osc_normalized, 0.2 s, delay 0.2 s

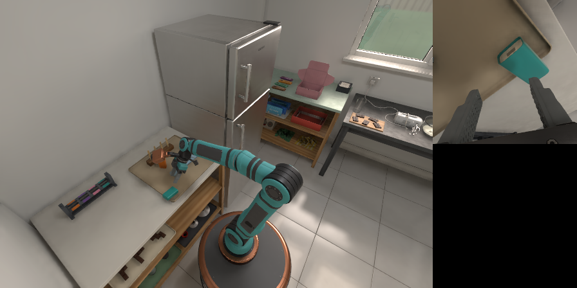R 446 192 894, 0 54 -84, -97 22 15, 57. Base. Camera -299 444 1835, 59 -45 -67, -60 -80 0

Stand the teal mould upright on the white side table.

[-0.019, -0.018, -0.029, 0.123, -0.052, 0.183, -0.04, 0.000, 0.000, 0.000]
